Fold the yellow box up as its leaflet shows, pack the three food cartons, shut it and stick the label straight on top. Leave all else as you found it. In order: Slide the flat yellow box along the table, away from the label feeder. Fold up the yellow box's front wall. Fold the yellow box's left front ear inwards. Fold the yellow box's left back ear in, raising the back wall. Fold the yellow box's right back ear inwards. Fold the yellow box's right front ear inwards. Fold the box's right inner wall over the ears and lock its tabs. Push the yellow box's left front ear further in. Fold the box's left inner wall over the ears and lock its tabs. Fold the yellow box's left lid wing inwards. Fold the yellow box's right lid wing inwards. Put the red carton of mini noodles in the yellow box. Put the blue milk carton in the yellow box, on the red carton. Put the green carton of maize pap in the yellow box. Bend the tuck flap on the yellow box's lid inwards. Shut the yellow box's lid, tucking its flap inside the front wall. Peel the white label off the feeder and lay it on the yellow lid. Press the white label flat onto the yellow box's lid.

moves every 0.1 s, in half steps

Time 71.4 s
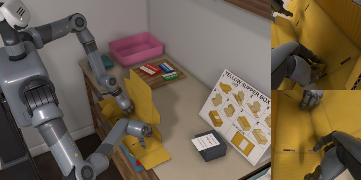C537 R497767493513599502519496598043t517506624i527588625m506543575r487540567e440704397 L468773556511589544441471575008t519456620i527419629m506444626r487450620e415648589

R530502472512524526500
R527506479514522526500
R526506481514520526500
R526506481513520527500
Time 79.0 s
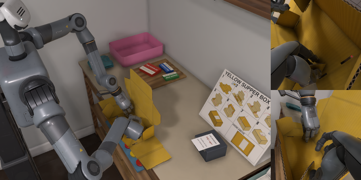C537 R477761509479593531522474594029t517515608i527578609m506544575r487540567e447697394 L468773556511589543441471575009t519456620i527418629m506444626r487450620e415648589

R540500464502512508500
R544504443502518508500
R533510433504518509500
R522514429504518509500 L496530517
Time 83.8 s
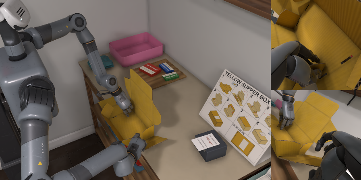C537 R487755467518586549535448578029t518515608i527578609m506544575r487540567e411688374 L468773556511589543441471575009t519456620i527418629m506444626r487450620e415648589

R485534457519506522500
R491536461523508524500
R493534462523508524500 L496528517
R494534461524508525500
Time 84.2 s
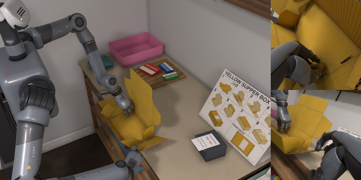C537 R483762458508579561548443567029t518515608i527578609m506544575r487540567e399697381 L468773556511589543441471575009t519456620i527417629m506444626r487450620e415648589

R494534461524508525500
R496526473517506518500e500512512
Re504502500
R503504502
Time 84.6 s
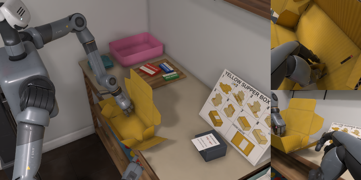C537 R481766451501571571558442557029t518515608i527578609m506544575r487540567e398701384 L468773556511589544441471575009t519456620i527417629m506444626r487450620e415648589

R504502505499500502500
hold
Rt500500501i500501502m500500501
Rt499496508i500508510m500502513r500499506
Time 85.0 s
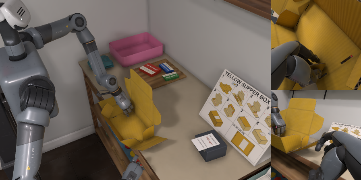C537 R481766451501571571558442557030t518515609i527579611m506544576r487540567e398701384 L468773556511589544441471575009t519456620i527417629m506444626r487450620e415648589

Rt499486514i501518515m500513534r500503528
R503502502t500476512i502524511m500543545r498532551 L498528515
Rt500478506i502518504m500554534r496559546
Rm500546515r495557524
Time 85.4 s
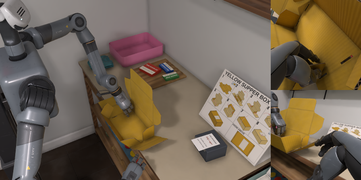C537 R481766451501571571558442557091t517490623i529605624m506589625r484581622e398701384 L468773556511589544441471575009t519456620i527417629m506444626r487450620e415648589

Ri500502499m500526501r497537503
Rt500498500m500512500r498517498
Rm500505500
Rm500502500e492508509
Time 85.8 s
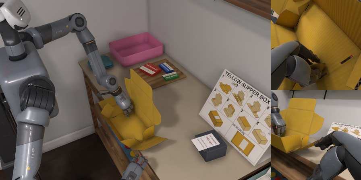C537 R481766451501571571558442557096t516487622i529602625m506607625r482607621e398701384 L468773556511589544441471575009t519456620i527417629m506444626r487450620e415648589

R504500505e479522525
Re474532538
Re473534542
Re477532544
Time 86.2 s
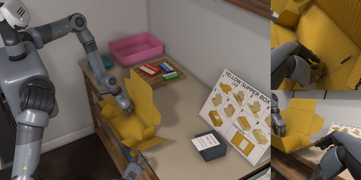C537 R481766451501571571558442557096t516487622i529602625m506607625r482607621e393707391 L468773556511589544441471575009t519456620i527417629m506444626r487450620e415648589

Re487522532
hold
hold
R516526515
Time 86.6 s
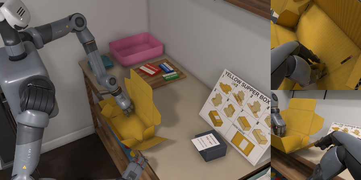C537 R481766451501571571558442557096t516487622i529602625m506607625r482607621e391709395 L468773556511589544441471575009t519456620i527417629m506444626r487450620e415648589

R531546527500498500500
R548536536 L496530517
R556512538500500500500
R534482543
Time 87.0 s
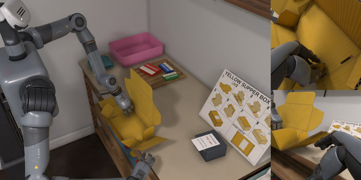C537 R491772459501570571558441557096t516487622i529602625m506607625r482607621e401714400 L468773556511589543441471575009t519456620i527418629m506444626r487450620e415648589

R503460547
R485452550 L496530517
R481454552 L496528517
R479458555
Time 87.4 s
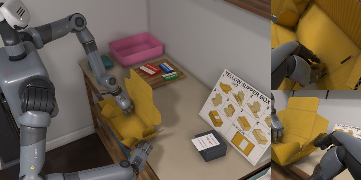C537 R487761469501571571558442557096t516487622i529602625m506607625r482607621e396713398 L468773556511589543441471575009t519456620i527417629m506444626r487450620e415648589

R478464557502502501500i501506498e478488490
R478480553508508505500i501507498
R480494546516516508500
R481502545520520510500i500504498
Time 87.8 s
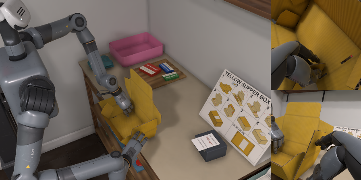C537 R481757480504564576565440547096t516487622i529606623m506607625r482607621e390712399 L468773556511589544441471575009t519455620i527417629m506444626r487450620e415648589

R481504545520520510500
R481504545520520510500
R481502545518520509500
R481502545517518511500e465502532
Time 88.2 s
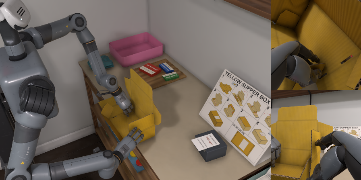C537 R476756489512553584575440527096t516487622i529605624m506607625r482607621e380714409 L468773556511589544441471575009t519456620i527417629m506444626r487450620e415648589

R482504543517516511500e474498522
R490504527510512506500i501505498e486498515
R500504512503504502500e494500506
Re503502499
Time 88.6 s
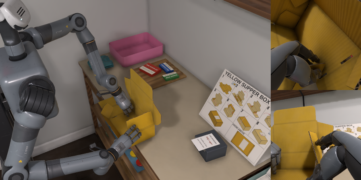C537 R474756493516547587579441517096t516487622i529607623m506607625r482607621e376713412 L468773556511589544441471575009t519455620i527417629m506444626r487450620e415648589

hold
hold
R507500507t500509502i499495501m500494500r501494500
R509498508497498501500t500514502i499488502m500489500r501489500e516498479
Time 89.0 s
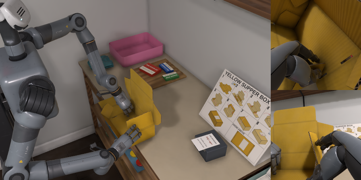C537 R475756493516547587579441518096t517491623i529604624m506604625r482603621e376714412 L468773556511589544441471575009t519455620i527417629m506444626r487450620e415648589

R509498508i499487501m500488500r501488500e518498476 L498530515
R508500505500500500500t500499500i499488500m500488500r501488500e511500486
R508500505502502501500i499490500m500495500r500495500
R509500508502502501500m500495500r500495500
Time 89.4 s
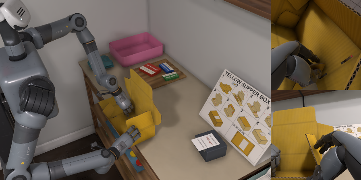C537 R476755494516547587579441517082t516494624i528593624m506592625r483591621e379713409 L469773556511589543441471575008t519455620i527418629m506444626r487450620e415648589

R509502508503502499500t501510501m500499500r500498500
R509502508504502498500t501529501i499487501m500494500e492508528
R509502508505502496500t502545497i498478500m500490499r500498500e492508531
R508502510505502496500t502542494i498477499m500490499e496508526
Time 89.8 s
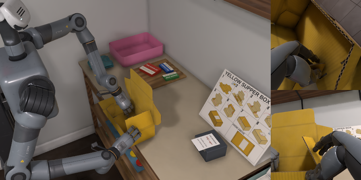C537 R476754494519543588578438513040t517525624i526580625m506583624r484588621e377715414 L469773556511589543441471575008t519455620i527418629m506444626r487450620e415648589

R511502509505502496500t502525494i498479496m500487498r500497500e498508525
R511502509506500494500t501513494i499483496m500486498r501492500
R508504510506500494500t500501498i499489497m500488499r501488500
R509504508502500497500t499496501i500494500m500492501r501484500
